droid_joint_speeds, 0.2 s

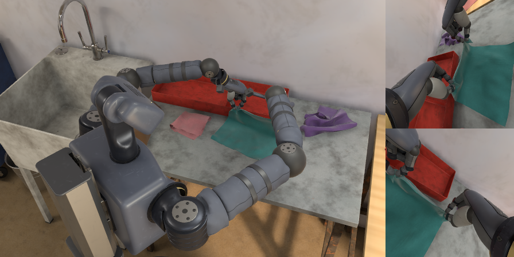R joints 92 9 -97 61 76 -54 35, 692 28 99, -2 -1 -100, 91 41 -2, 0, tips 16 41 123, 19 54 124, 6 45 63, -10 43 56, -22 42 51. L joints 77 45 -73 89 72 -61 14, 638 188 99, 0 0 -100, -87 50 0, 0, tips 16 -40 123, 17 -54 124, 7 -45 63, -10 -43 56, -22 -42 51. Torso joints 609. Base. Camera -229 -694 1141, 43 59 -68, 77 -63 -6

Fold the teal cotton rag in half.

[-0.02, 0.09, 0.05, 0.10, 0.08, 0.05, -0.24, 1.00, 0.000, 0.000, 0.000, 0.000, 0.000, 0.000, 0.000, 0.000, 0.000, 0.000, 0.000, 0.000, 0.000, 0.000, 0.000, -0.01, 0.01, 0.01, 0.02, 0.08, 0.01, -0.15, 1.00, 0.000, 0.000, 0.000, 0.000, 0.000, 0.000, 0.000, 0.000, 0.000, 0.000, 0.000, 0.000, 0.000, 0.000, 0.000, 0.000, 0.000, 0.000, 0.00]
